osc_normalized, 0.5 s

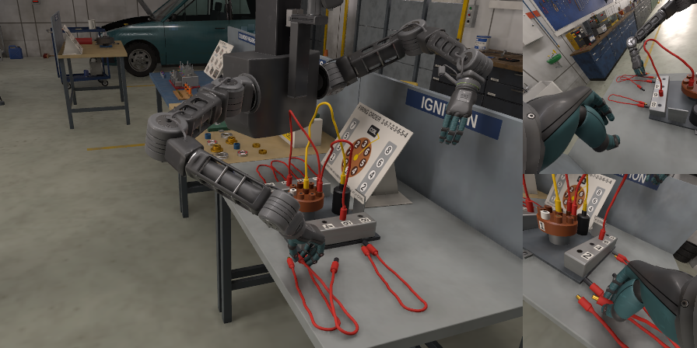R 471 -340 855, -23 6 -97, 25 97 0, 10, tips 15 34 124, 21 58 126, 4 59 125, -13 55 122. L 571 132 1110, -12 -5 -99, -41 91 1, 28, tips 15 -25 124, 21 -69 125, 4 -68 125, -13 -68 122. Base. Camera 1126 -1072 1500, -68 62 -39, 66 75 2

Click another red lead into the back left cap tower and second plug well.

[0.051, 0.075, 0.000, 0.001, 0.002, 0.035, 1.00, 0.000, 0.000, 0.000, 0.000, 0.000, 0.000, 0.000, 0.000, 0.000, 0.000, 0.000, 0.000, 0.000, 0.000, 0.000, 0.000, 0.000, 0.000, 0.41, 0.000, 0.000, 0.000, 0.000, 0.000, 0.000, 0.000, 0.000, 0.000, 0.000, 0.000, 0.000, -0.006, -0.008, -0.028]
